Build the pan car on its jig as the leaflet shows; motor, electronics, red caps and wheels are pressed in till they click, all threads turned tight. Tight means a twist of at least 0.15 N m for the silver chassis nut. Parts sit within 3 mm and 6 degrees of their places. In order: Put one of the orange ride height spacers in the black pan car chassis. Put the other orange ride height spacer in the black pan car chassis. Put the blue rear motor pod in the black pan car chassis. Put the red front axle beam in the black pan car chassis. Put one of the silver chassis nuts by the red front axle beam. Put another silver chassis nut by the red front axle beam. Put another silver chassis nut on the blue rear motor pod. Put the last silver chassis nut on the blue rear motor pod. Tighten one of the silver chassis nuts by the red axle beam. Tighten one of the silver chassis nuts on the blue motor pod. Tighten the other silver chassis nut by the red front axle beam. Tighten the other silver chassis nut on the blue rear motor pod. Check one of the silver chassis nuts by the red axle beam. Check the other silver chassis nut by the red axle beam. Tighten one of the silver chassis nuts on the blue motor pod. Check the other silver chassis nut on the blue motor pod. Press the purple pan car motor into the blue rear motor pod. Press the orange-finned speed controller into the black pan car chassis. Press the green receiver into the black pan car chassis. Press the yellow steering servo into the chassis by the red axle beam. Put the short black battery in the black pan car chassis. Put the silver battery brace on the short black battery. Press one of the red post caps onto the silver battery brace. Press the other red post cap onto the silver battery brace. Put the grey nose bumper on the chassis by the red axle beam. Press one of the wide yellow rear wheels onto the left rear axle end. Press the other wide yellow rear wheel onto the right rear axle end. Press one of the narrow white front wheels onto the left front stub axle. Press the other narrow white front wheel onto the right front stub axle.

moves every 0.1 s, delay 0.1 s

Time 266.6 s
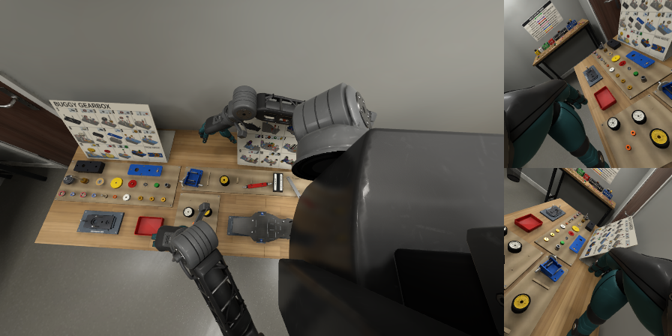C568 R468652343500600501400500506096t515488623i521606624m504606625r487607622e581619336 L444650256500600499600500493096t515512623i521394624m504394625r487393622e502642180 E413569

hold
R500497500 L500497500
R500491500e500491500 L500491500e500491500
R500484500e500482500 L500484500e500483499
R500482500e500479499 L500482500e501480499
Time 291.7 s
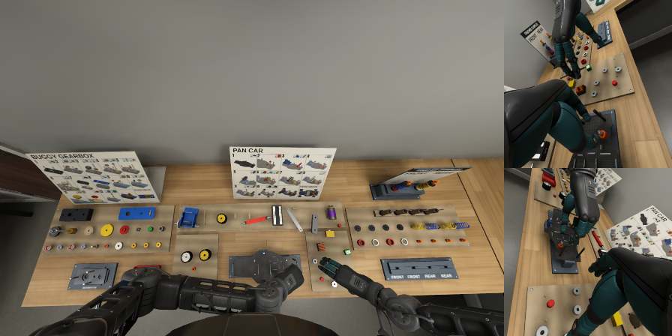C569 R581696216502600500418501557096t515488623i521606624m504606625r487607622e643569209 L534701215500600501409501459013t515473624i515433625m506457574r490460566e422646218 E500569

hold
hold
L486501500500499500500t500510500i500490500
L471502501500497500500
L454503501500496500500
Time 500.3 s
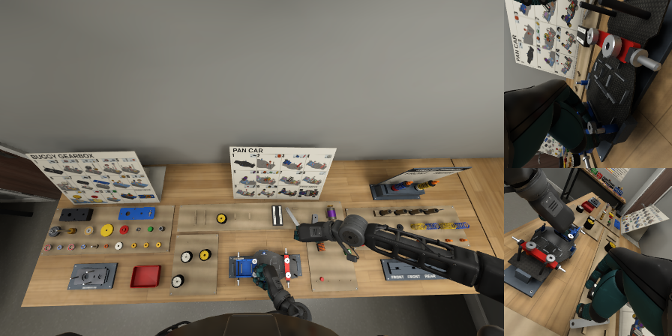C569 R555696253502600501400502502017t515525624i515570625m507544574r490540566e638592220 L503711215429570499498496400011t515472624i516436625m507456566r490458559e451644185 E500569

Lt500496499i500502500r500500502
Lt501485495i502515496m500500499r500500498
Lt503472489i504527490m500500497r500500497
L501500501500503500500t504463482i506533484r500500497
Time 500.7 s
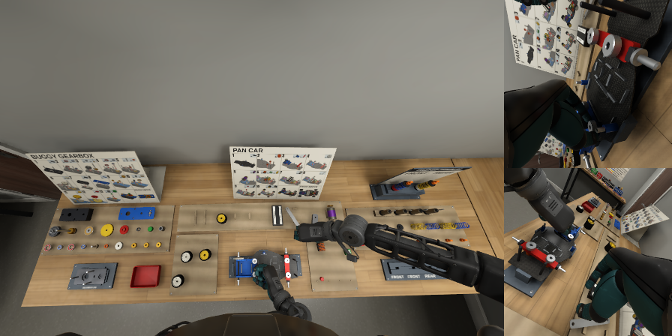C569 R555696253502600501400502502017t515525624i515570625m507544574r490540566e638592220 L503710215429570499498496400009t515469625i516434625m507456574r490460566e451644185 E500569

L501500500500506500500m500500497r500500497
L501500500500507500500t505463482i506532484m500500497r500500497
L501499500500508500500m500500497r500500497
L500500500500508500500m500500497r500500497
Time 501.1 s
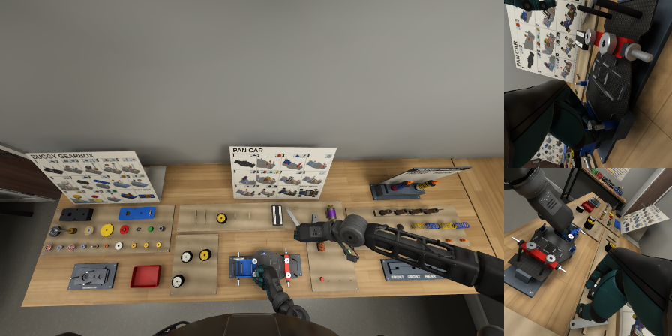C569 R555696253502600501400502502017t515525624i515570625m507544574r490540566e638592220 L503710215429570503493496400005t515467624i515438624m507456570r490459562e450644185 E500569

L500500500500508500500m500500497r500499497e492500497
L501500500500508500500
L501500500500508500500t503464482i506533483m500500497r500499498e492499494
L501500500500508500500
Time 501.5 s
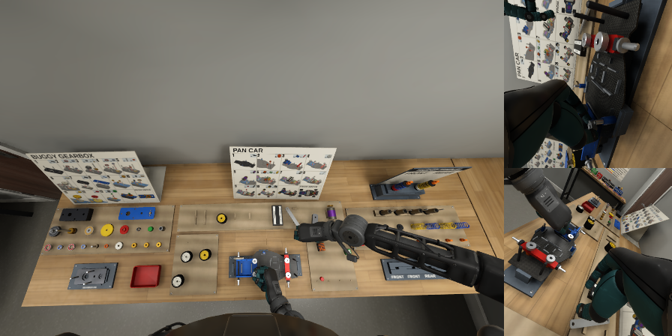C569 R555696253502600501400502502017t515525624i515570625m507544574r490540566e638592220 L503710215429570510482496402004t517466624i516438625m507456566r490459558e446645184 E500569

L501500500500509500500
L501500500500509500500m500499498r500499499
L501500500500508499500
L501500500500508499500
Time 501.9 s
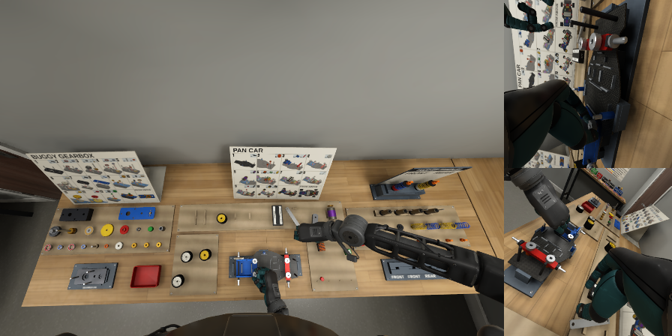C569 R555696253502600501400502502017t515525624i515570625m507544574r490540566e638592220 L502710215431570520469496405004t517466624i516438625m507456564r490458556e442645183 E500569

L501500500500509500500
L501500500500509500500
L501500500500508500500
L501500500500508500500
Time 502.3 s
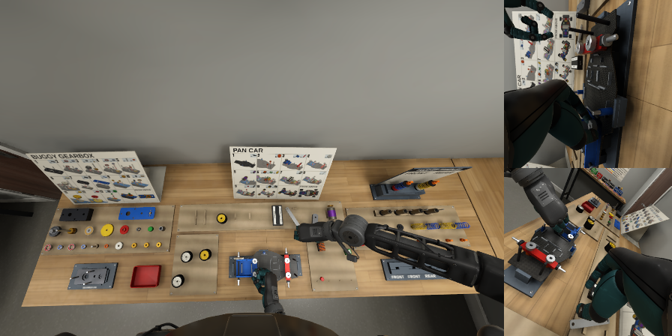C569 R555696253502600501400502502017t515525624i515570625m507544574r490540566e638592220 L502710215434570526459496409005t517466624i516438625m507455563r490457556e438645184 E500569

L501500500500508500500
hold
hold
L502500501500501499500
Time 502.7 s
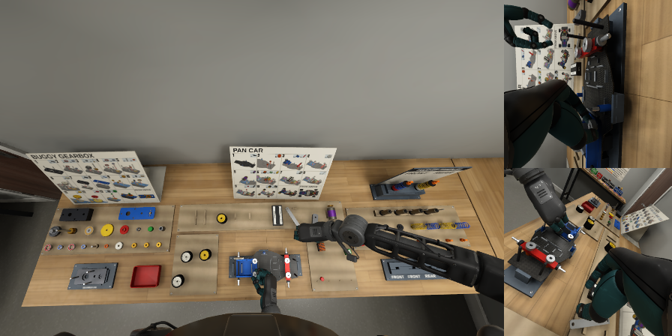C569 R555696253502600501400502502017t515525624i515570625m507544574r490540566e638592220 L502710215437570533450496414005t517466624i516437625m507455562r490457556e435645185 E500569

hold
Lt501465482i506534482
Lt500473488i504527488
Lt500490497i502509497
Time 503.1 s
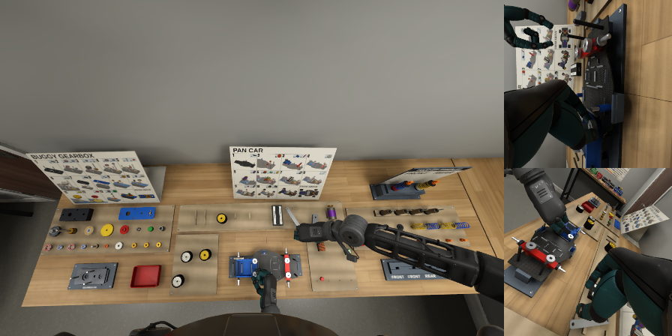C569 R555696253502600501400502502017t515525624i515570625m507544574r490540566e638592220 L502710214438571534449496414005t517466624i516437625m507455562r490457556e434645185 E500569

Lt500501500i500499500
Lt500503500i499497500
L501501501t500504500i499496500
hold
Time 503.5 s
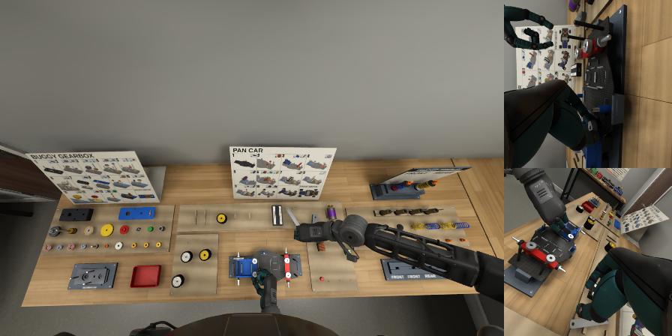C569 R555696253502600501400502502017t515525624i515570625m507544574r490540566e638592220 L503710215438571534449496414009t517469624i516435625m507455562r490457556e434645185 E500569

Li500501500
Li500502500
Li500501500
hold
L500500500500499500500t500503500i500499500m500501504r500501503
L500500501500492500500t499503500i500498500m500502507r500501505
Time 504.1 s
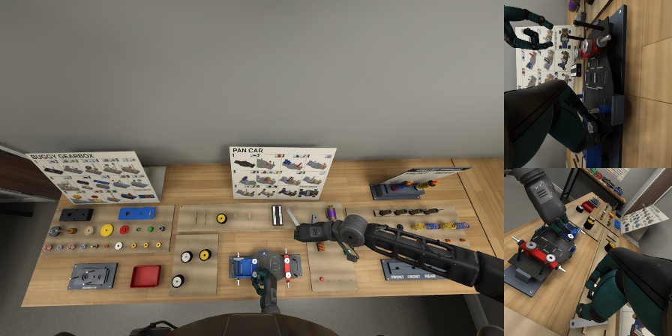C569 R555696253502600501400502502017t515525624i515570625m507544574r490540566e638592220 L503710215438571534449496414012t517472624i516434625m507455562r490457556e434645185 E500569

L501499502500484500500t498502500m500502507r500501505
L502499502500480501500i499498500m499500506r500501506
L501499502500479501500m499499505r500501505
L500500502500480500500
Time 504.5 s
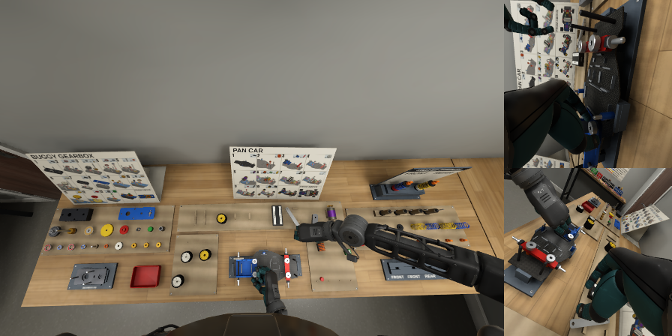C569 R555696253502600501400502502017t515525624i515570625m507544574r490540566e638592220 L503710215431570519469496405015t515474624i515432625m506457571r490459563e441645183 E500569

L500500502500481500500e520499504
L500500502500488500500r500500501
Lm500500501
hold
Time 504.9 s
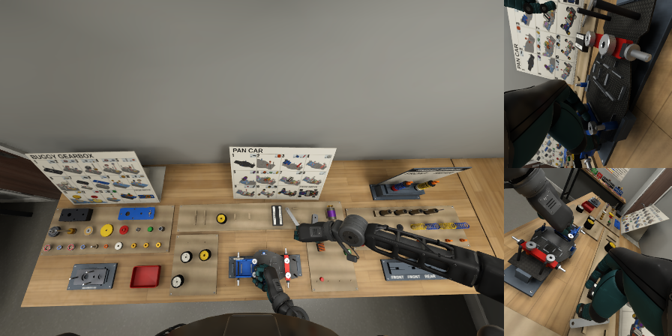C569 R555695253502600501400502502017t515525624i515570625m507544574r490540566e638592220 L503710215429570504491496401015t515475624i515431625m506457574r490459566e449644183 E500569

hold
Lt500496500i500504500
hold
Lt500496500i500504500
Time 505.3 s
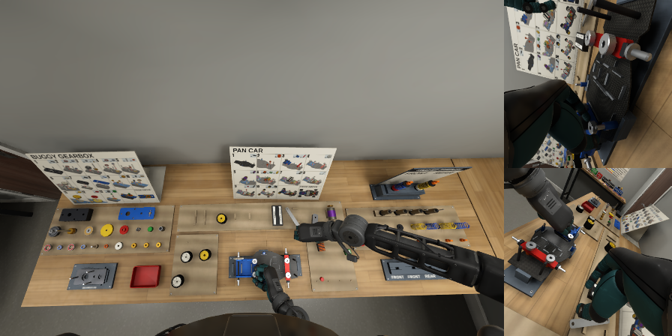C569 R555695253502600501400502502017t515525624i515570625m507544574r490540566e638592220 L503710215429570504491496401014t515474624i515432625m506457574r490459566e449644183 E500569

Lt500497500i500504500
Lt500497500i500504500
L500500500t499502500i500504500
L500500499500503500500t499500500i500501500
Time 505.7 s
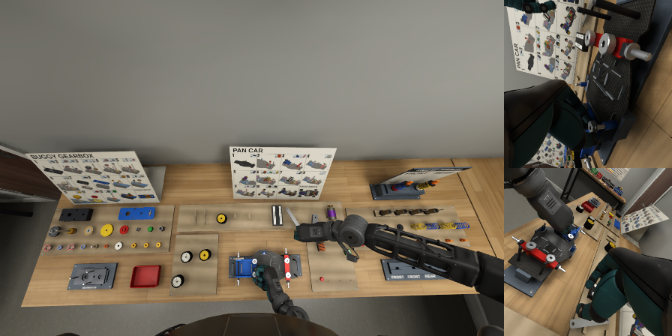C569 R555695253502600501400502502017t515525624i515570625m507544574r490540566e638592220 L503710215429570504490496401008t515470624i515437625m506457574r490459566e449644183 E500569

L500500499500506500500t501485496i502514496m500500499r500500499
L500500498500508500500t503471489i505527488m500500497r500500497
L500500499500508500500t504463483i507535481e492499496
L500500499500508500500t504465483m500500497r500500497
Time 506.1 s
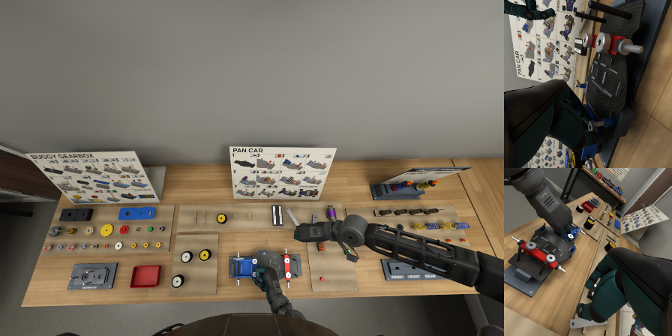C569 R555696253502600501400502502017t515525624i515570625m507544574r490540566e638592220 L503710215429570510482496402005t515468624i516439625m506457572r490459564e447644183 E500569

L501500499500507500500t504464483i507536481m500500497r500500497e493498494
L501500499500507500500m500500497
L501500499500508500500m500500497r500500497
L501500499500508500500
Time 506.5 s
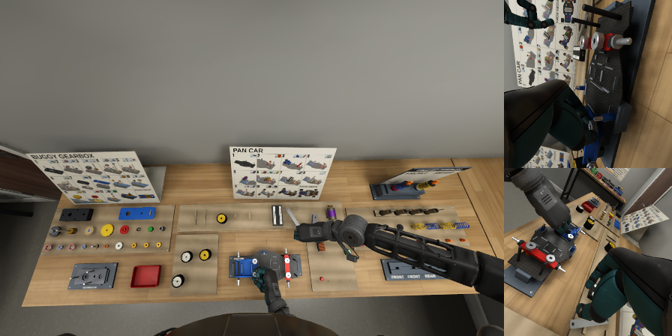C569 R555698252502600501400502502017t515525624i515570625m507544574r490540566e639594219 L503712214431570517472496404005t515467624i515439625m506456569r490459561e445646180 E500569

L501500499500508500500m500500497r500499497
L501500499500508499500
L501500499500508499500i508536480m500500497r500499498
L502500500500508500500
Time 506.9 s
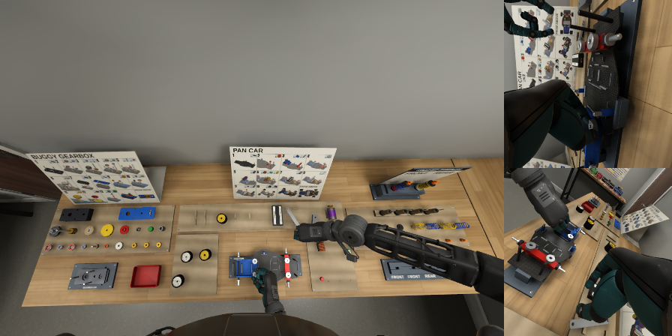C569 R555698252502600501400502502017t515525624i515570625m507544574r490540566e639594219 L503712214433570524463496407004t517467624i515438625m506456566r490458558e441646180 E500569

L502500499500508500500
L502501499500508500500t502466483m500499498r500499499
L502500499499508500500
hold
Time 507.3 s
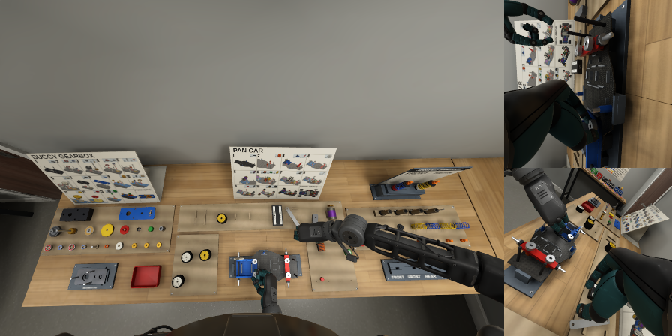C569 R555698252502600501400502502017t515525624i515570625m507544574r490540566e639594219 L503712213436570532452496412005t517467623i515438625m506456563r490457556e437647181 E500569

L502500500500503499500
hold
hold
Lt500474489i506529486
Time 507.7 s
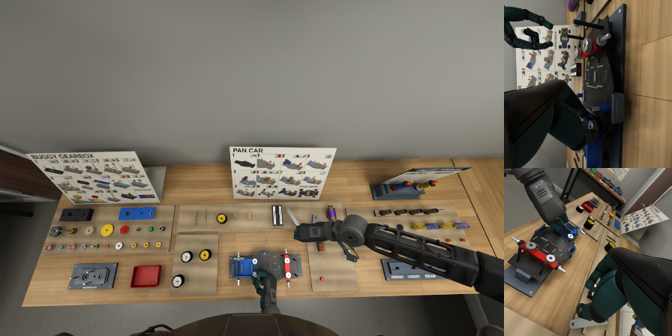C569 R555698252502600501400502502017t515525624i515570625m507544574r490540566e639594219 L503712213437570534449496414005t517467623i515438625m506455562r490457556e435647182 E500569

Lt500491497i502511497
Lt500501500i500499500
Lt500503500i499497500
Lt500504500i500495500
Lt499514500i500485499m500501505r500502504
Lt499514500i500488499m500501504r500503506
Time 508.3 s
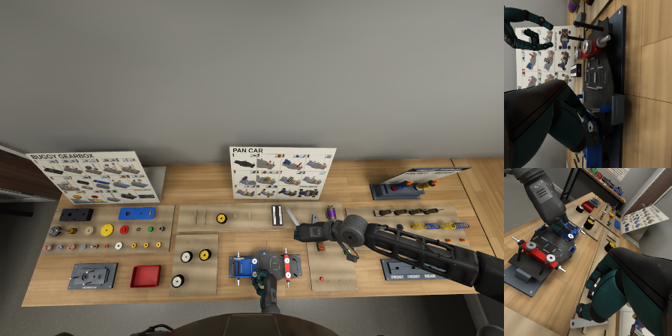C569 R556698252502600501400502502017t515525624i515570625m507544574r490540566e639594219 L504712213438570534449496414011t517471624i515435626m506455562r490457556e435647182 E500569

Lt499509501i500493500m500501509r500502508
Lm500500506
Lm500500506r500500504
hold
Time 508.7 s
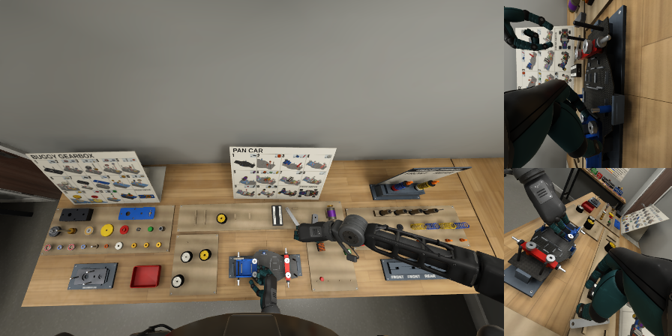C569 R556698252502600501400502502017t515525624i515570625m507544574r490540566e639594219 L504712213438570534449496414028t515484625i515423625m506457571r490460564e435647182 E500569

Lt500499500
hold
L500495500
L500489500
L500484500500499500500
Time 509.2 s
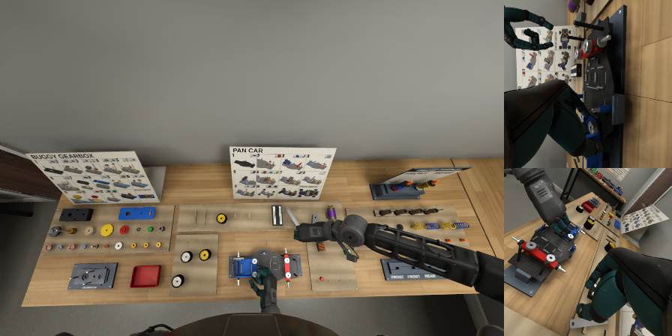C569 R556698252502600501400502502017t515525624i515570625m507544574r490540566e639594219 L504711214438570534449496414028t515483625i515423626m506457574r490460566e435647182 E500569

L500483501500498500500
L500487504500493499500
L500492508500486498500
L501497513500478497500
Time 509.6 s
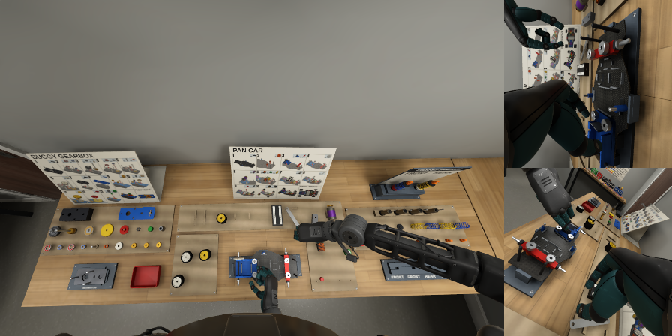C569 R555698252502600501400502502017t515525624i515570625m507544574r490540566e639594219 L503705214437571531453496412028t515483625i515423626m506457574r490460566e435646181 E500569

L501499517500472496500
L500499518499469495500
L499499518499469495500e527501508
L498499517500470495500e521504519
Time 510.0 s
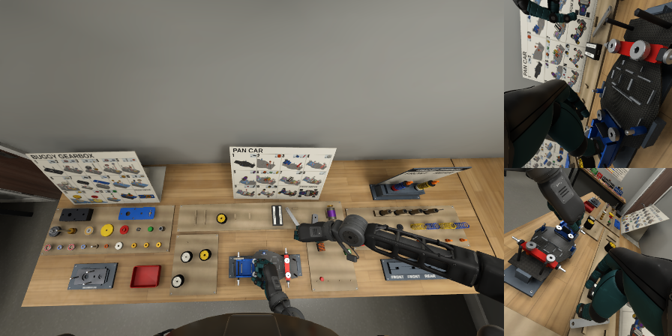C569 R556698252502600501400502502017t515525624i515570625m507544574r490540566e639594219 L504704220434575506488497401028t515483625i515423626m506457574r490460566e445646179 E500569

L498500517500473496500e516504524
L499502513500479497500e513502519
L500504509500485498500
L499503504500492499500
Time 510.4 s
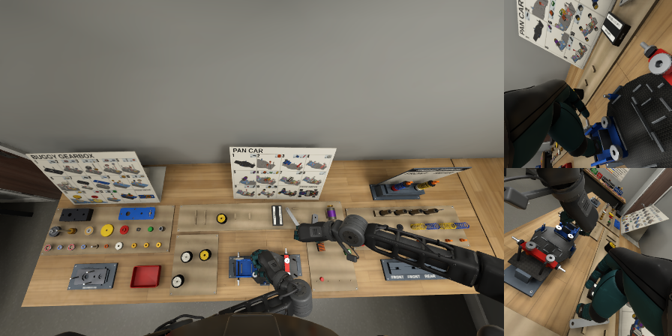C569 R556698252502600501400502502017t515525624i515570625m507544574r490540566e639594219 L503705225441579481526497404028t515483625i515423626m506457574r490460566e453647187 E500569

L500501501
L500500500500500500500
hold
L500501500t500494500i500506500
L500508500e499502506
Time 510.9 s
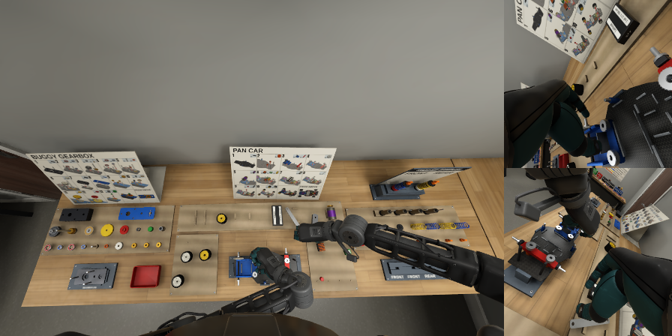C569 R556698252502600501400502502017t515525624i515570625m507544574r490540566e639594219 L503706226443579477534496406028t515483625i515423626m506457574r490460566e454647187 E500569

L500514501t500495500i500506500e498503512
L500516501t500496499i501505499e499503512
L500513500t501484496i502516496m500500498r500500498e499502509
L500508500t500492498i501508498m500499500r500500499e499501505
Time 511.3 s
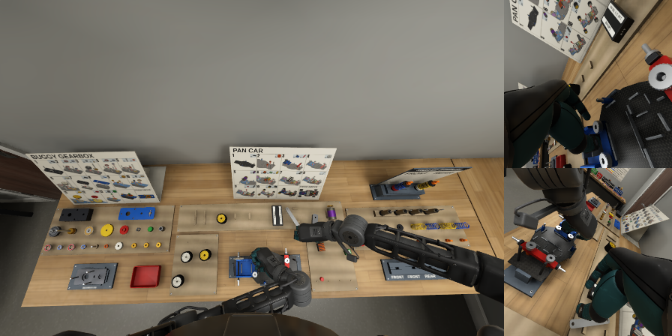C569 R555696253502600501400502502017t515525624i515570625m507544574r490540566e638593220 L502708228443579477533497406018t516476625i515430625m506457574r490460566e453646192 E500569

Lt501483495i502516495m500500498r500499498
Lt499506502i498493502m500500502r500500502
Lt499507502i498492502r500500502
Lt500500501i499499501m500500501
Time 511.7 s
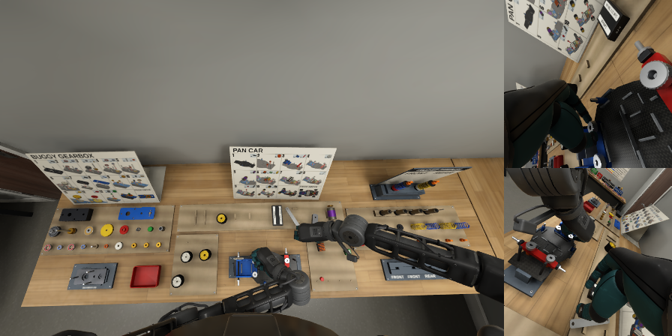C569 R555696253502600501400502502017t515525624i515570625m507544574r490540566e638592220 L502710228443579477533497406007t515469623i516438624m507456572r490459564e453646194 E500569

L499500500500501500500t502479494i503520494m500500498r500500498
L500500499t504465486i506534486m500500497r500500497e497501504
L500500500t500498500i500499501m500500501r500500501e498501505
Lt501485496i502513496m499500500r500499500
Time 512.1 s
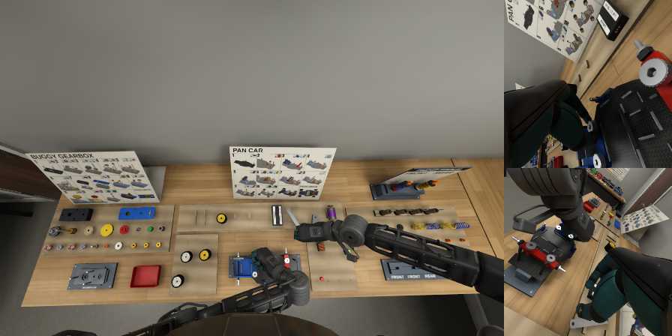C569 R555696253502600501400502502017t515525624i515570625m507544574r490540566e638592220 L502710227443579478532496405005t515468624i516438624m507457572r490460564e453646194 E500569

Lt503471488i505526488m500500497r500499498
Lt504464482i506534482m500500497r500500497
L500500500500503499500m500500497r500500497
L500500500500506500500t504463482i507534482m500500497r500500497
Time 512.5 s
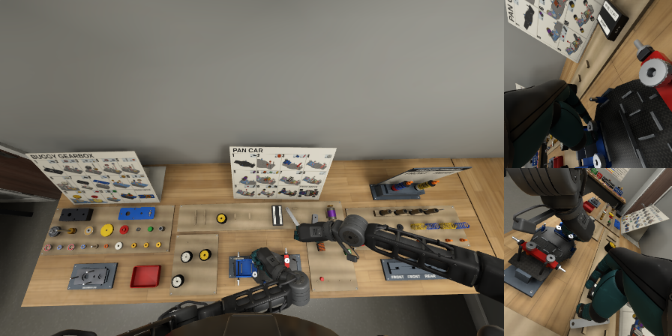C569 R555696253502600501400502502017t515525624i515570625m507544574r490540566e638592220 L502710227443579478532496405005t516468624i516439624m506457570r490459563e453646195 E500569

L500500500500508500500m500500497
L501501500500508500500m500500497r500499497
L500501499500508500500
L500500499500508500500m500500497r500499497
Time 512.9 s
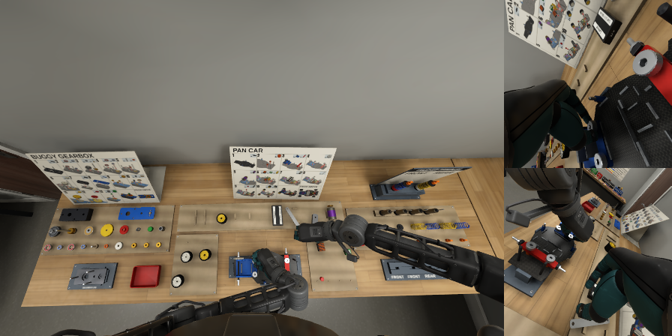C569 R555696253502600501400502502017t515525624i515570625m507544574r490540566e638592220 L502710227441579483523496403005t516468624i516439624m506456567r490459560e450647195 E500569

L500500499500508500500
L500500500500508500500e493500497
L500501500500508500500t504464482m500499498r500499499
L500500499500508500500e493499493
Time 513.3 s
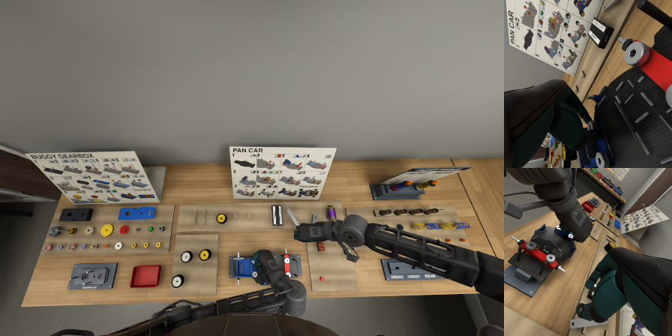C569 R555696253502600501400502502017t515525624i515570625m507544574r490540566e638592220 L502710227440579490511496401005t516468624i516439624m507456564r490458557e447647195 E500569

L500500499500508500500
L500500499500508500500e492500493
L500501500500509500500
L500500500500508500500
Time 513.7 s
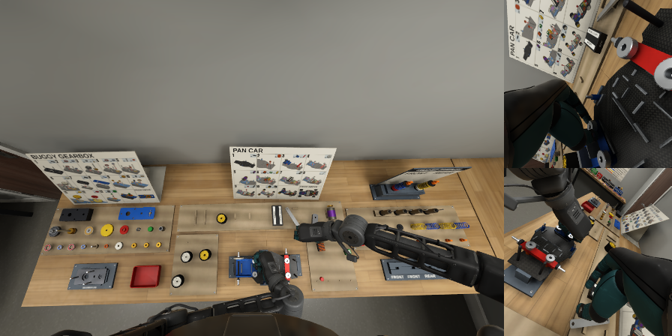C569 R556698252502600501400502502017t515525624i515570625m507544574r490540566e639594219 L503712226439579497500496400005t516467624i515438625m507455563r490457556e445649191 E500569

L500500500500508499500
L500501500500508500500
L500501500500508500500
L500500500500508500500
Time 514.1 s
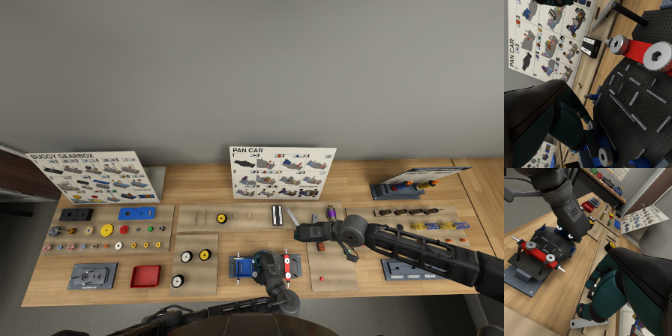C569 R555695253502600501400502502017t515525624i515570625m507544574r490540566e638592220 L502710227439579504488496401005t516467624i515438625m507455563r490457556e441647193 E500569

hold
L500501500
hold
hold
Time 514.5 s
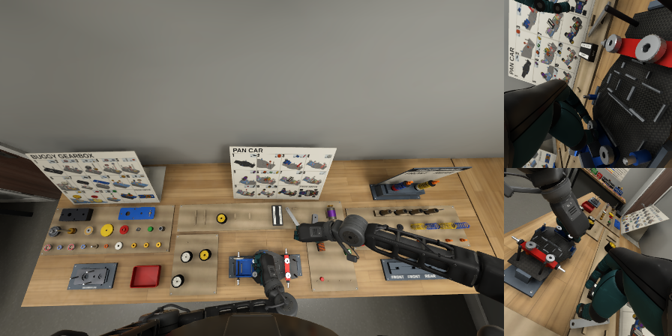C569 R555696253502600501400502502017t515525624i515570625m507544574r490540566e638592220 L502710227440579509481496402005t517467624i515438625m507455563r490457556e439647193 E500569

Lt500473489i505527488
Lt500490497i502510497
Lt500501500i500499500
Lt500503500i500497500
Lt500505500i500496500
hold
Li500499500
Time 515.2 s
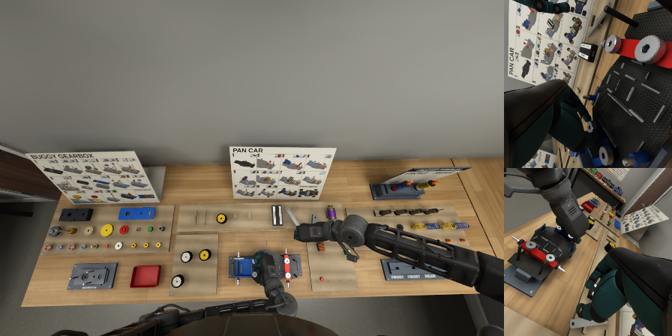C569 R555695253502600501400502502017t515525624i515570625m507544574r490540566e638592220 L502711227440579509481496402011t517471624i515434625m507455563r490457556e439647193 E500569

Lt500502500i500501500
hold
Lt500502500
L499500500500499500500
L499500501500492500500
L500499502500484500500
L501500502500481500500t499502500
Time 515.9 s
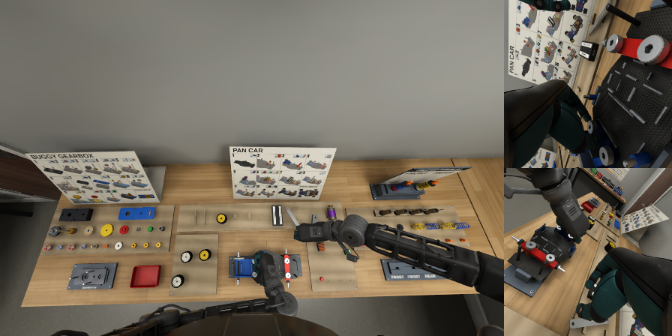C569 R555695253502600501400502502017t515525624i515570625m507544574r490540566e638592220 L502710227440579506485496401012t518472623i515434625m507455563r490457556e440647193 E500569

L501500502500480500500t499502500i500499500m500501503r500501502e520498503
L499500501500480500500t499501501i500498500m500501506r500502506e517500512
L499499502500481500500t499500501m500500507r500503507e513500516
L500499502500488500500t499500500m500500503r500502506
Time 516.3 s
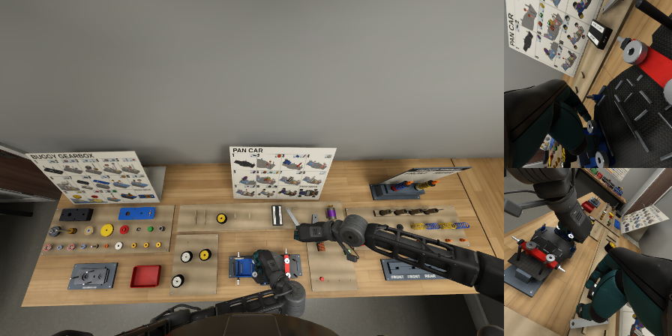C569 R555696253502600501400502502017t515525624i515570625m507544574r490540566e638592220 L502711227440579489514496401015t517475624i515433625m507456566r490458559e448647194 E500569

Lt499500500m500501504r500501504
Lt499500500m500501504
hold
Lt499496500i499504500m500499503r500500501
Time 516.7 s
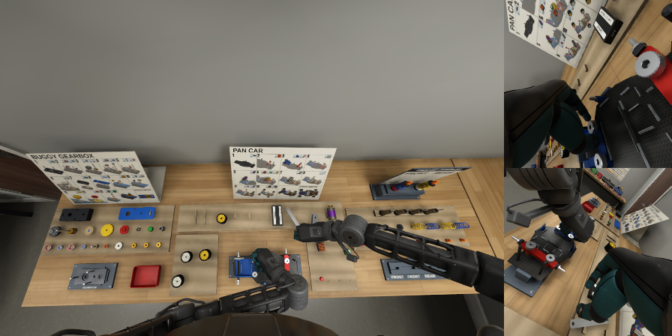C569 R556698252502600501400502502017t515525624i515570625m507544574r490540566e639594219 L503712226442579482525497403015t516475624i516432625m507457572r490460565e451649195 E500569

hold
L500500500499499500500t500496500i500504500
Lt500496500i500504500
Lt500496500i500504500
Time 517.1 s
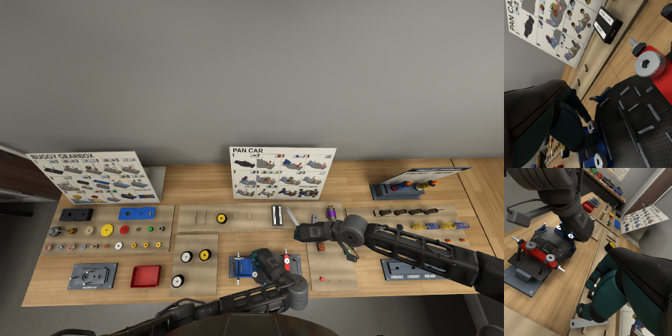C569 R556698252502600501400502502017t515525624i515570625m507544574r490540566e639594219 L503712226442579482525496403010t515471624i515436625m507457574r490460566e451649195 E500569

Lt500501500i500501500
L500500500500501500500t501487496i502514495m500500498r500499499
L500500500500503500500t503473489i505527488m500500497r500500497
L501500499500506500500t505463482i507535481m500500497
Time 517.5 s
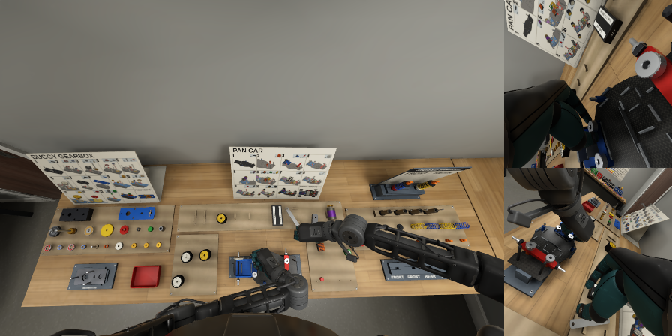C569 R556698252502600501400502502017t515525624i515570625m507544574r490540566e639594219 L503712226442579482525496403006t515469624i515438625m507456573r490460565e451649195 E500569

L502500499500508500500i507534482m500500497r500500497
L502500500500508500500m500500497r500500497
L502500500500508500500m500500497r500500497
L502500500500508500500t504466483m500500497r500500497
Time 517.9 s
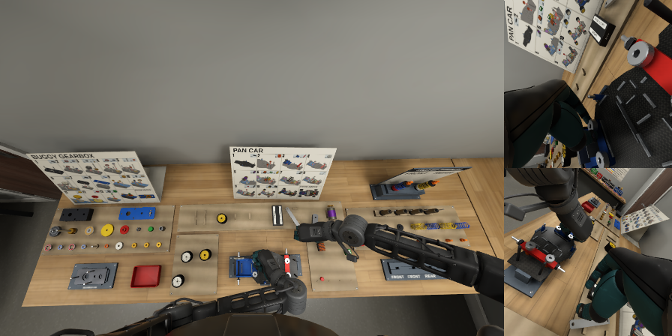C569 R555698252502600501400502502017t515525624i515570625m507544574r490540566e639594219 L503712226440579488514496401004t516467623i515439625m507456569r490460561e449649195 E500569

L502500500500507499500e494501495
L502500500500508499500i507535481m500500497r500499497
L502500500500508499500e494500493
L502500500500508500500t503467484m500500497r500499498
